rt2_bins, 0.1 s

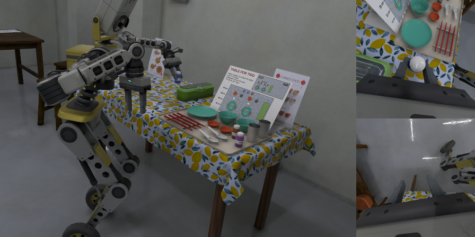R 270 -400 246, 8 -5 -100, -84 53 -9, 56. L 374 349 183, 49 -38 -79, -61 -79 0, 37. Base. Camera 467 -1417 646, -4 92 -38, 99 8 9

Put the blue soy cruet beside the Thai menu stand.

0 128 128 128 128 128 128 124 126 150 125 128 128 144 193 128 128 128
